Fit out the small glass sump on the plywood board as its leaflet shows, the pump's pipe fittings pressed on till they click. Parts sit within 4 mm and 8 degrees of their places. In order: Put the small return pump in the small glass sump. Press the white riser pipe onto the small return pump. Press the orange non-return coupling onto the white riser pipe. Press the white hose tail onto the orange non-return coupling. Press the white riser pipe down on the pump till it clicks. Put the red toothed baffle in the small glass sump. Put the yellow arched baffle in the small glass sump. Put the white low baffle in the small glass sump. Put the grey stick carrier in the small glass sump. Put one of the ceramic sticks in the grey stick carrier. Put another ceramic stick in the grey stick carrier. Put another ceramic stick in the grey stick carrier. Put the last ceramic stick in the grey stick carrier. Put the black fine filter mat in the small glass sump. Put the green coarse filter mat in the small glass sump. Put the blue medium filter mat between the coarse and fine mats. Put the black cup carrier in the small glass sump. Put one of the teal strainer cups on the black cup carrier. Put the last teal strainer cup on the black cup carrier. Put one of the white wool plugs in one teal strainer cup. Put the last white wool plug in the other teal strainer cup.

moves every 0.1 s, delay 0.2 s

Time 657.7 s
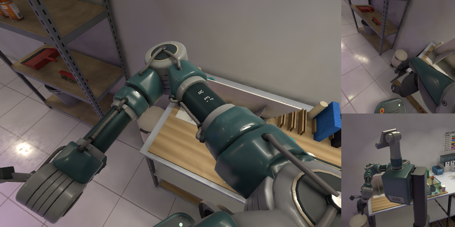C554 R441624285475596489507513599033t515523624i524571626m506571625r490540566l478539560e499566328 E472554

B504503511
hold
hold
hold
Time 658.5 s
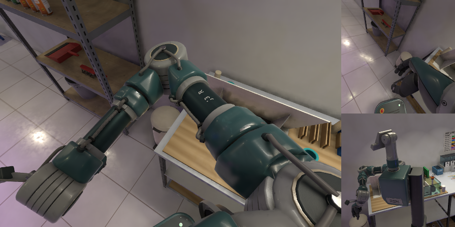C554 R441624285475596489507513599033t515523624i524571626m506571625r490540566l478539560e501566329 E472554

R514500528501503499500
R517500534501503499500
R521500541501504499500e542488514
R524500545501505498500
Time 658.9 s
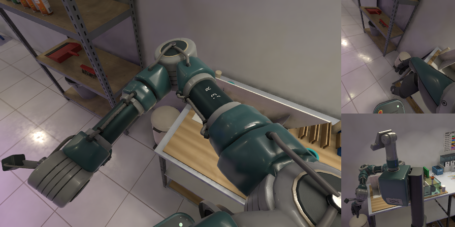C554 R445624294475596490510512599044t515517624i524576626m506576625r490540566l478539560e512565333 E472554

R526500546501506498500
R526501545501506498500
R527501544501506498500e543490503
R527500544501506497500
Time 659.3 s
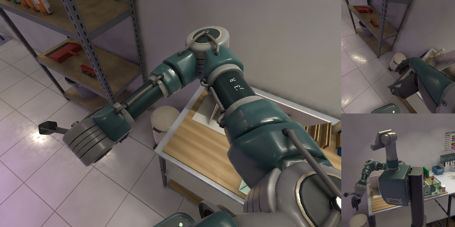C554 R455624314477597493517511598045t515517624i524577626m506577625r490540566l478539560e531561337 E472554

R528500543501507497500
R529500543501507498500
R531500543501508498500
R532500542501508497500e532494494
